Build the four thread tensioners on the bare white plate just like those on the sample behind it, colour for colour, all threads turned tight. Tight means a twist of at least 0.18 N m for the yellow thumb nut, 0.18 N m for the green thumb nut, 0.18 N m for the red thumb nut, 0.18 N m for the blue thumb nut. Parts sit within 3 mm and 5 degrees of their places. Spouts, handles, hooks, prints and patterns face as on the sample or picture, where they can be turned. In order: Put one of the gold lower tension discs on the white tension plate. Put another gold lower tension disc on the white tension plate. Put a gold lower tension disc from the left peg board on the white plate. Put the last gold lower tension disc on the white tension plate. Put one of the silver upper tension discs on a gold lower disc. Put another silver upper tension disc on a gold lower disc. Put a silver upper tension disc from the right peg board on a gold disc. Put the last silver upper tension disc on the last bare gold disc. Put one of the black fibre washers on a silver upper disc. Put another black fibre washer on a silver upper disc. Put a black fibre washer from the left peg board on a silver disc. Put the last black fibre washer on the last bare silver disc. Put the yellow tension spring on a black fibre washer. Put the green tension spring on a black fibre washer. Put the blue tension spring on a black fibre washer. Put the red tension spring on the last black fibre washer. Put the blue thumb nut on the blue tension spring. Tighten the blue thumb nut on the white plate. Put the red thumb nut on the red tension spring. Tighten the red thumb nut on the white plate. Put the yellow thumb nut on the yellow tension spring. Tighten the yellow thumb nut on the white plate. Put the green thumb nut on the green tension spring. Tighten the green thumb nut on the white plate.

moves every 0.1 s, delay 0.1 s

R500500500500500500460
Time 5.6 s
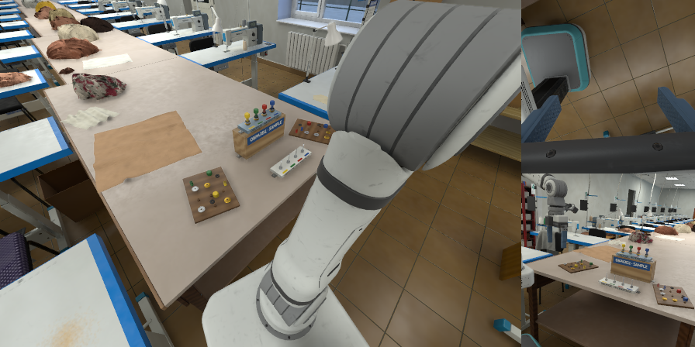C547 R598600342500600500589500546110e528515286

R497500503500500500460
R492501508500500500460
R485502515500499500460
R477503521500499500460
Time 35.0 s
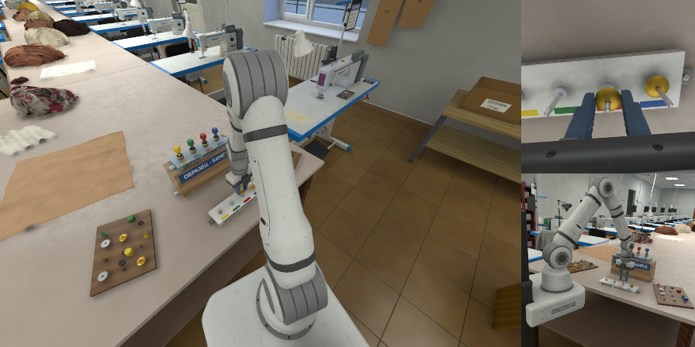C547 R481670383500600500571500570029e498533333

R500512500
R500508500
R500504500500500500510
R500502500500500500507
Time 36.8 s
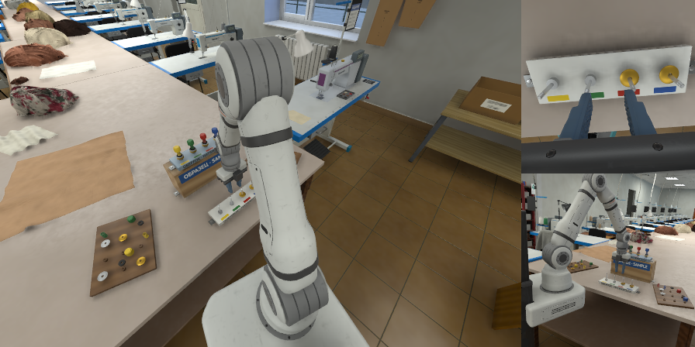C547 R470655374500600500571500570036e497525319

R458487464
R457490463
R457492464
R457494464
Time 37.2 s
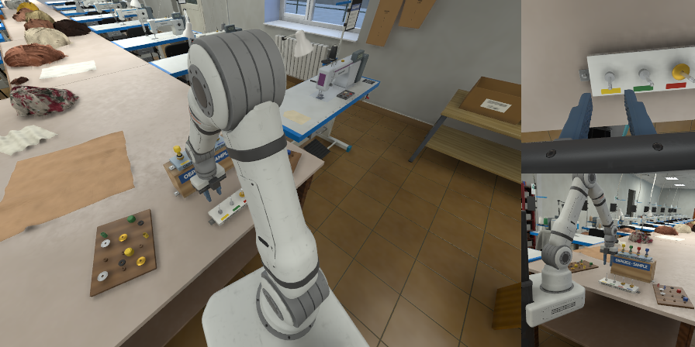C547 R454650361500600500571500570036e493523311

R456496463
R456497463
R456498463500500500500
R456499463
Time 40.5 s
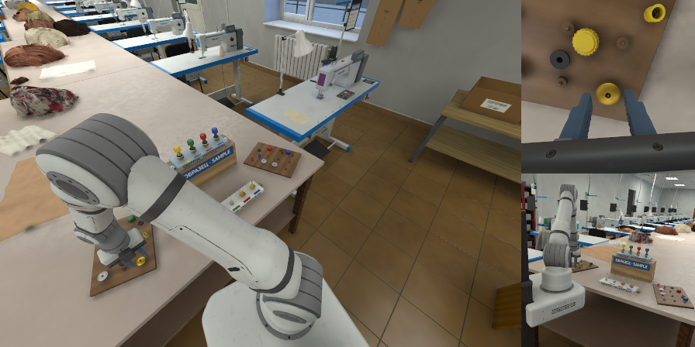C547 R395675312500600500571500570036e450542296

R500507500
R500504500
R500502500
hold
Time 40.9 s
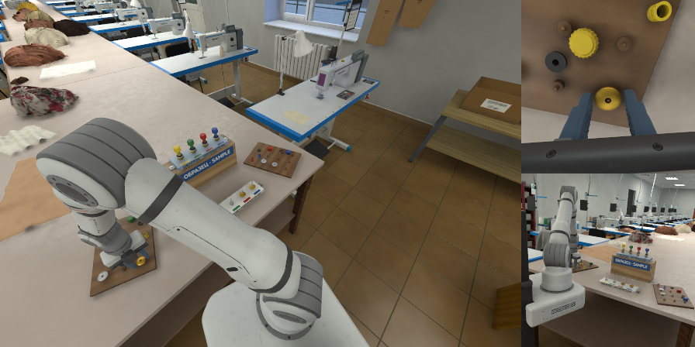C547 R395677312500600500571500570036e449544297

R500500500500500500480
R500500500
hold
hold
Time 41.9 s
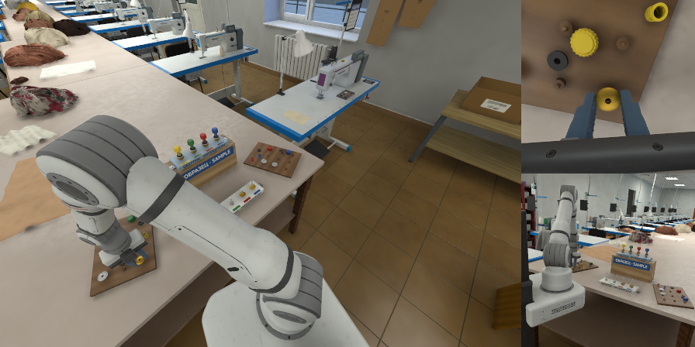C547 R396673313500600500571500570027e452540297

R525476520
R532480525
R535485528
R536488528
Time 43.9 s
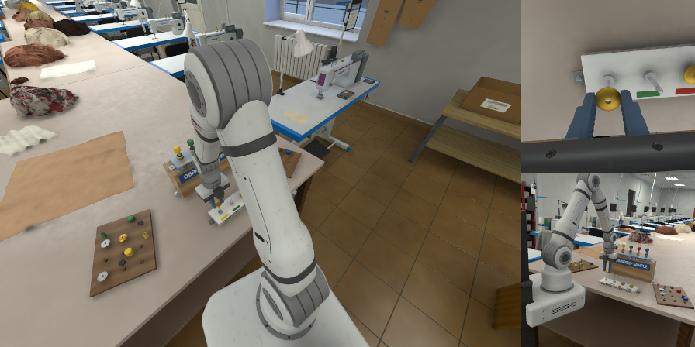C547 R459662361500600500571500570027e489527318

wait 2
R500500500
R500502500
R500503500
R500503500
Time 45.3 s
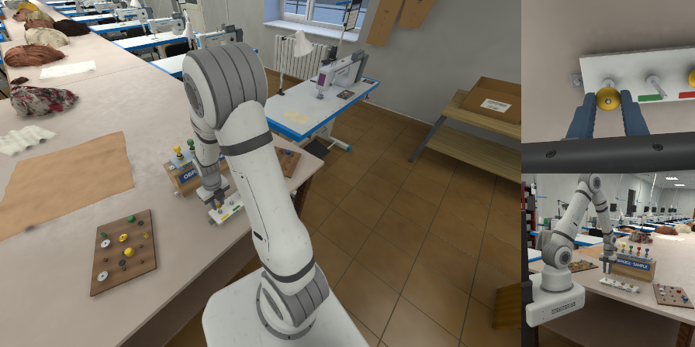C547 R458666361500600500571500570027e487529321

R500517500
R500515500
R500512500
R500508500
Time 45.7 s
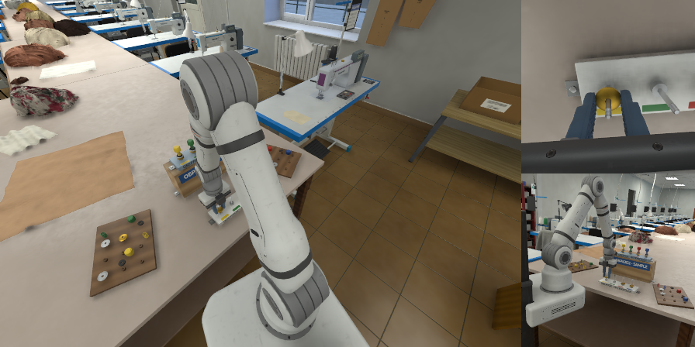C547 R458673361500600500571500570027e484533325

R500504500500500500510
R500502500500500500509
hold
hold
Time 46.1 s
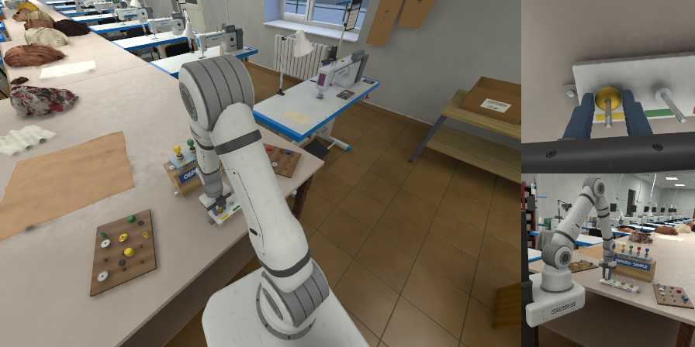C547 R458675361500600500571500570037e483533326

hold
hold
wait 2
R500492500
R500484500
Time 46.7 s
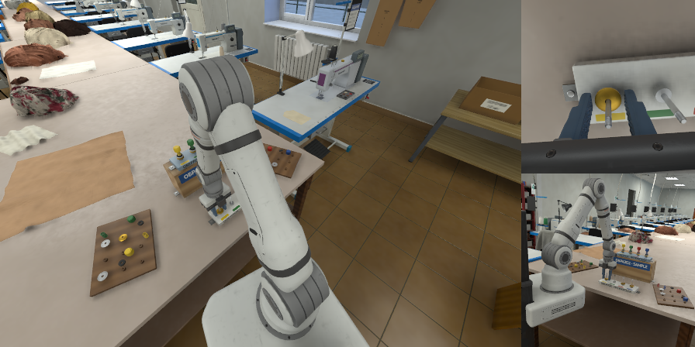C547 R458674361500600500571500570036e484533325

R500474499
R496467498
R481466493
R465470489
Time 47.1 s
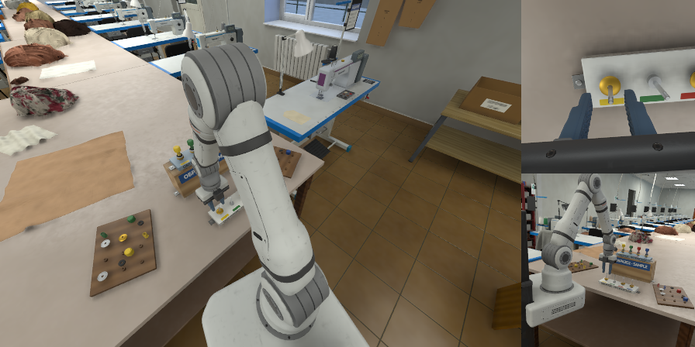C547 R455661360500600500571500570036e487527316

R454479486
R449486484
R448491483
R447494483
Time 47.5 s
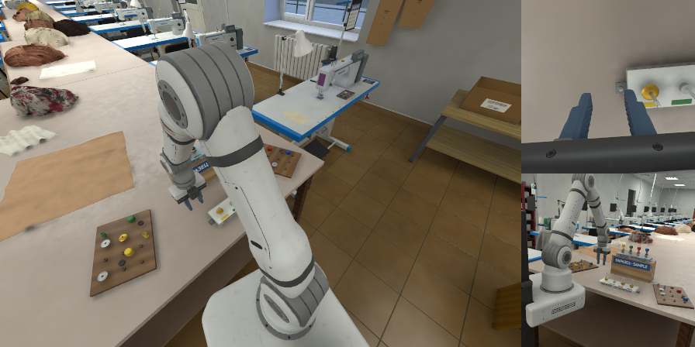C547 R434654354500600500571500570036e481527311

R447497484
R447499484
R447501484
R447503483
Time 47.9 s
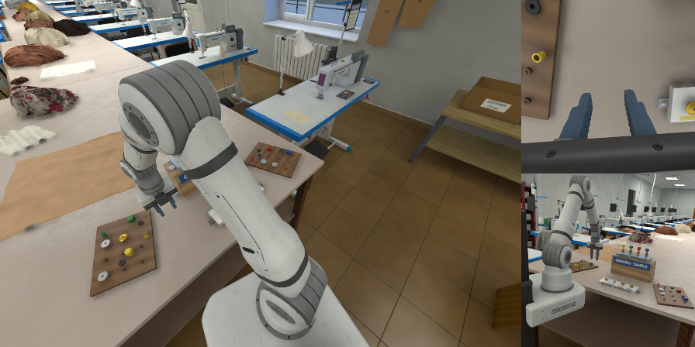C547 R410653347500600500571500570036e468532309

R448505483
R448507484
R448510484
R449513484
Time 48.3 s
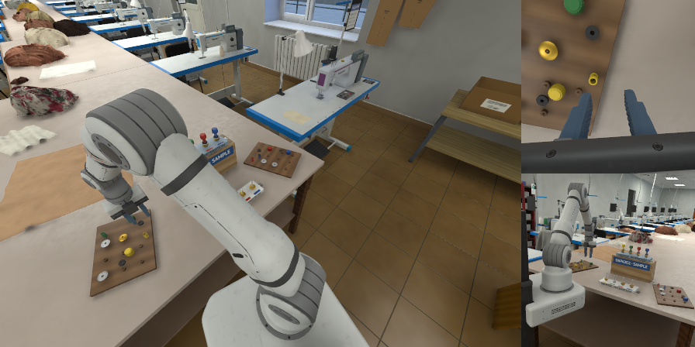C547 R388656340500600500571500570036e455542307

R455516486
R462519488
R473521492
R482522495
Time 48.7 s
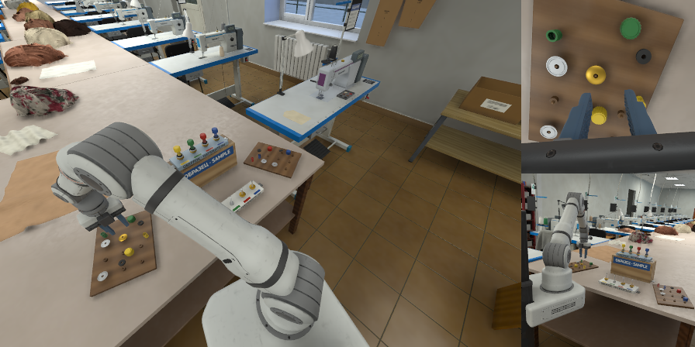C547 R371664335501600500571500570036e443554307

R492517498
R498511499
R500505500
R500502500
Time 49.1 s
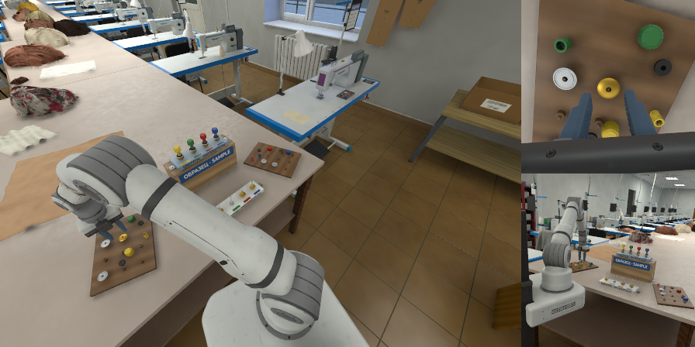C547 R369670334500600500571500570036e440558307

hold
hold
R501508500
R501516500
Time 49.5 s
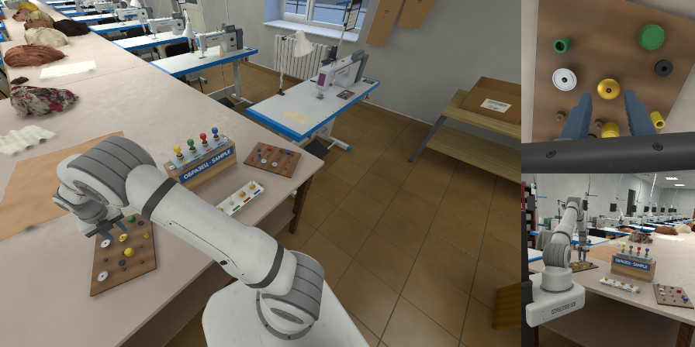C547 R369671334500600500571500570036e439558307

R500516500
R500512500
R500507500
R500504500
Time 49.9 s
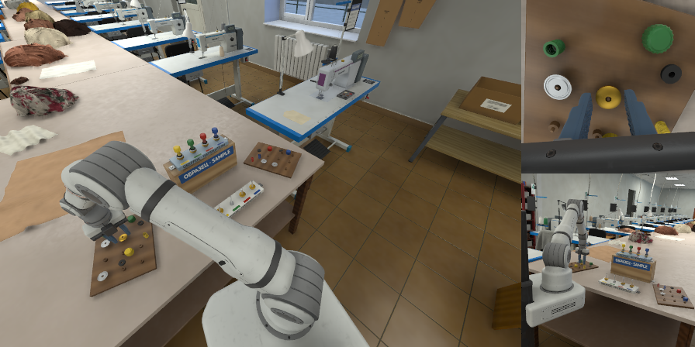C547 R369677334500600500571500570036e438561308

hold
hold
R500500500500500500480
hold
hold
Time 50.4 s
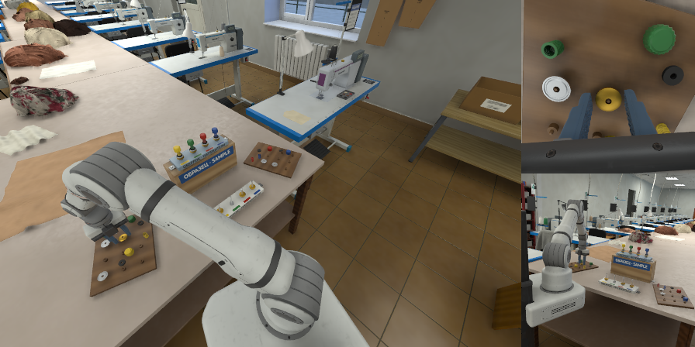C547 R369677334500600500571500570032e437562308

hold
hold
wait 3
R501493500
R503486501
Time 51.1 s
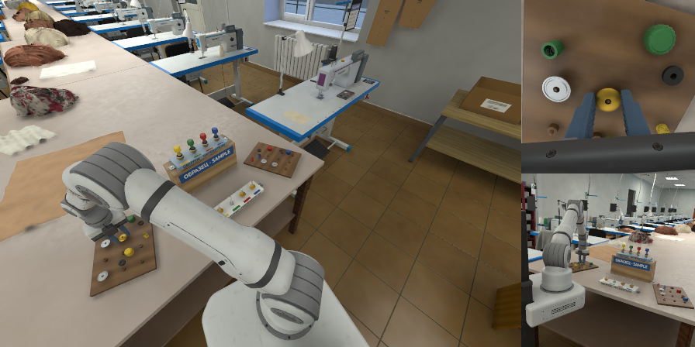C547 R369677334500600500571500570028e438561308

R511479504
R522477508
R534478513
R541481516
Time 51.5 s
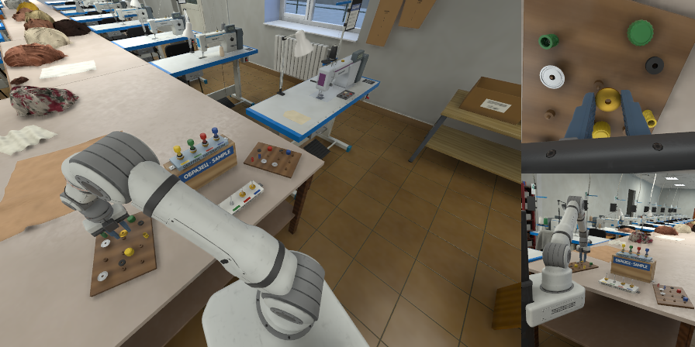C547 R375668337500600500571501570028e445552308

R545485518
R547488518
R547491518
R547492518
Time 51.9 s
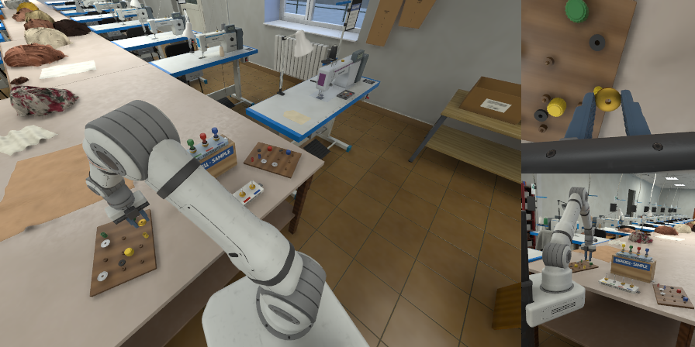C547 R395662344499600500571501570028e458541311

R547493518
R547494518
R547495518
R547496518
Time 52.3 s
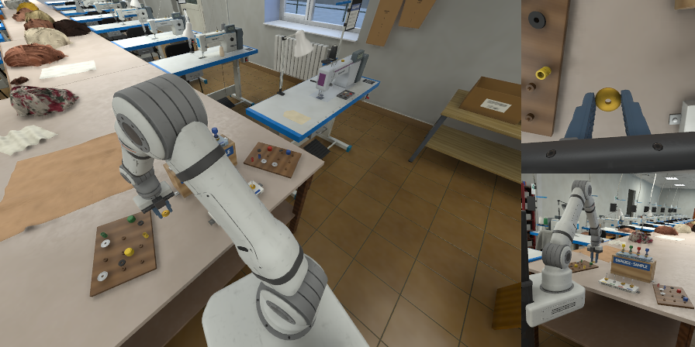C547 R416659352499600500571501570028e470534314

R547497518
R547498519
R547498519
R548499518
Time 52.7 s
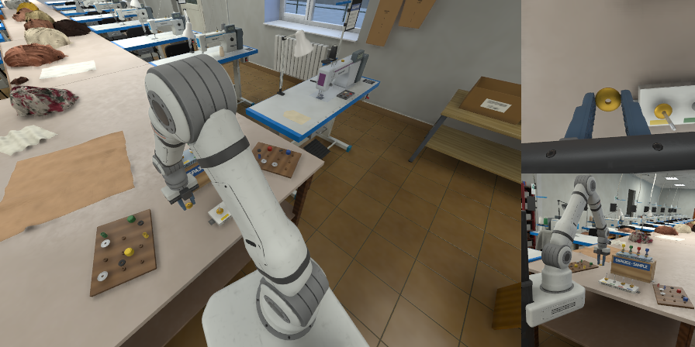C547 R434658359499600500571501570028e478530316

R548499518
R547500518
R543502517
R539503515
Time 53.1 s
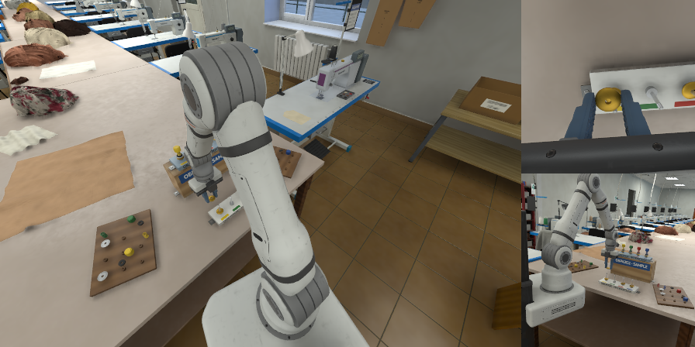C547 R457658367499600500571501570028e490527319

R531505512
R523506509
R512507505
R504506502
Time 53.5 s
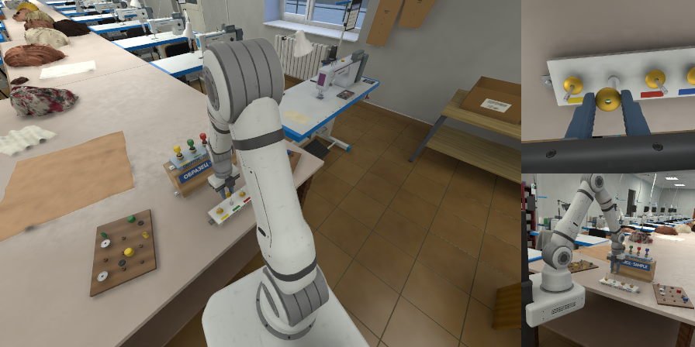C547 R469660372500600500571500570028e494528322

R500504500
hold
hold
hold
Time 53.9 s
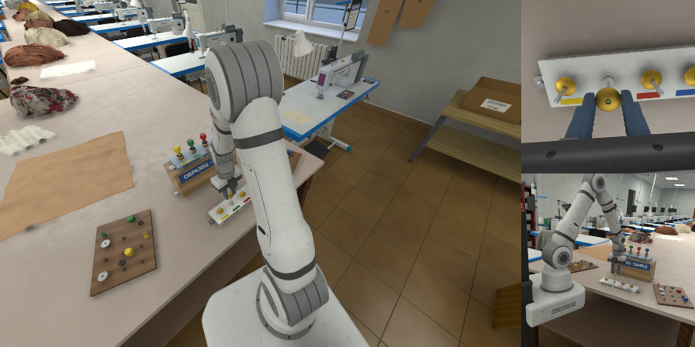C547 R469662372500600500571500570028e494528323

R500500500
R500502500
R500503500
R500503500
R501503500
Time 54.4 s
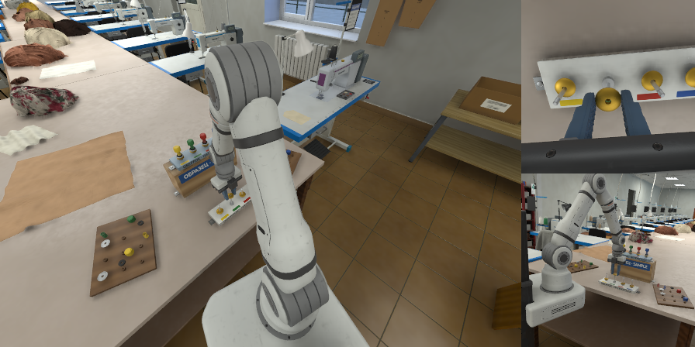C547 R469663372500600500571500570028e494529324

R501503499
R500503500
hold
hold
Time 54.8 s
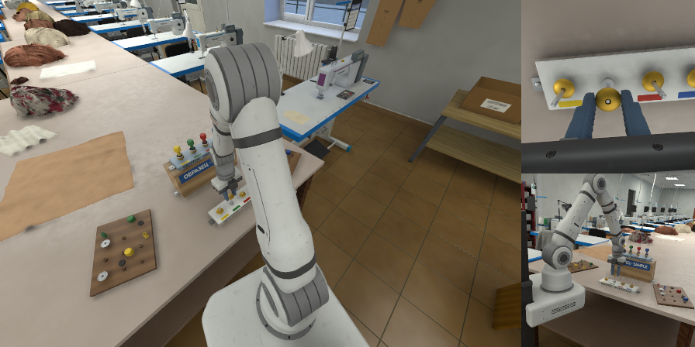C547 R470664372500600500571500570028e493529325

hold
R500506499
R500512500
R500516500
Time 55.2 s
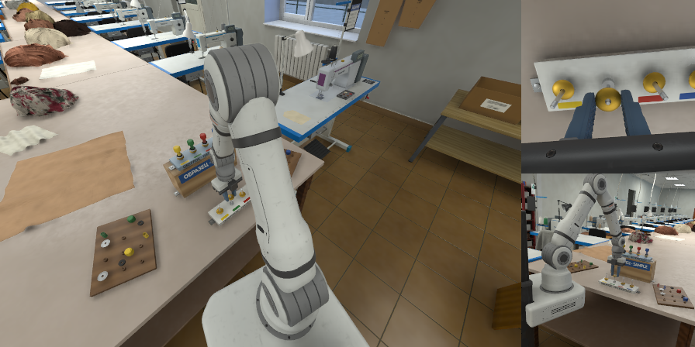C547 R469666372500600500571500570028e493529325

R500517500
R500516500
R500512500
R500508500
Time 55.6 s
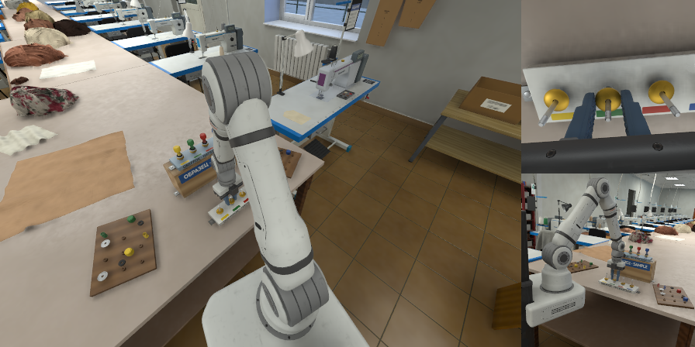C547 R469673372500600500571500570028e490534331

R500505500500500500510
R500502500500500500507
hold
hold
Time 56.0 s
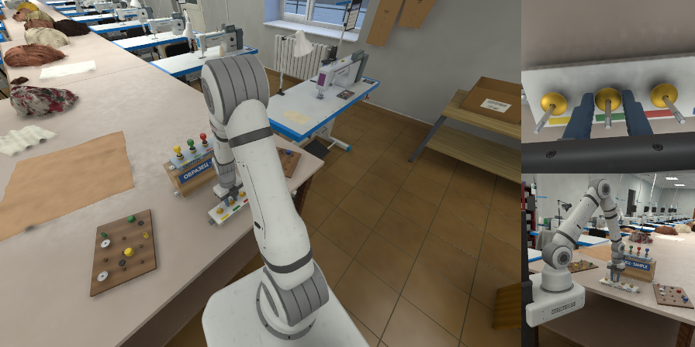C547 R469675372500600500571500570035e490535332

hold
hold
R500493500
R500485500
R500474499
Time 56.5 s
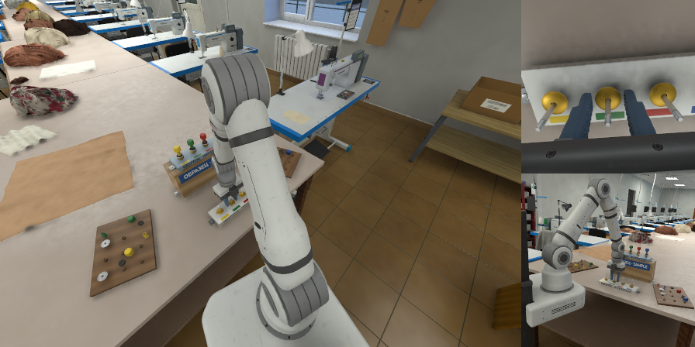C547 R469672372500600500571500570035e491533330

R497466497
R486463489
R473465480
R464473473
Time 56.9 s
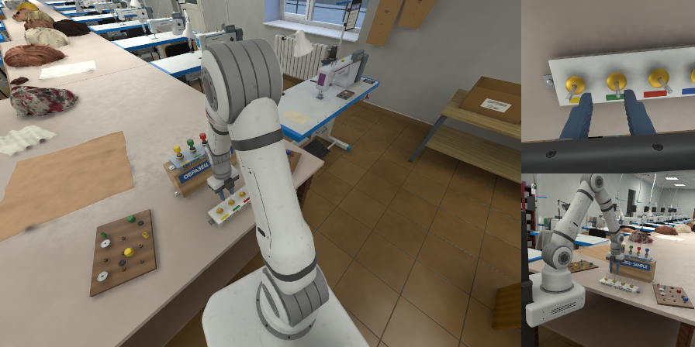C547 R465659369500600500571500570035e493527321

R460481470
R457487469
R456490469
R456493468
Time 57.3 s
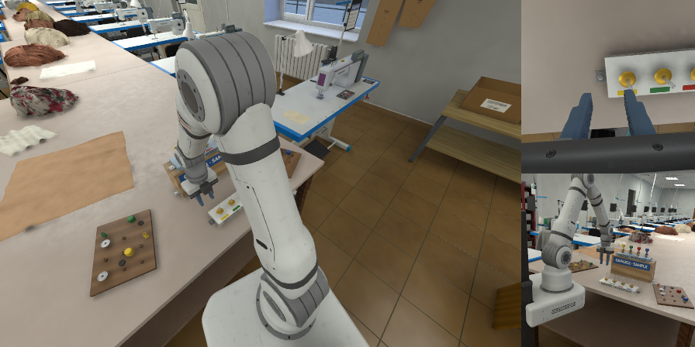C547 R445650355500600500571500570035e488523308

R456495468
R455497468
R455499468
R455501467
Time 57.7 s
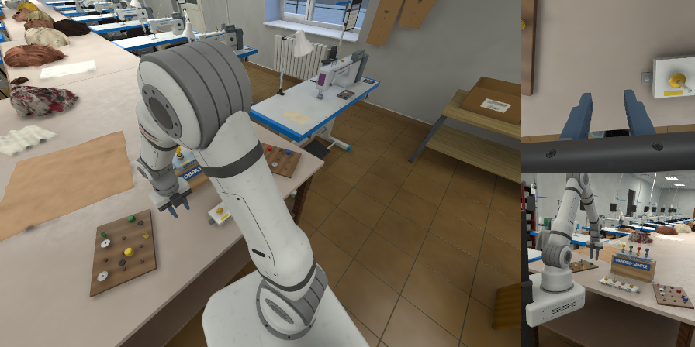C547 R426649341500600500571500570035e480525303

R456502467
R456503468
R456504468
R456506468
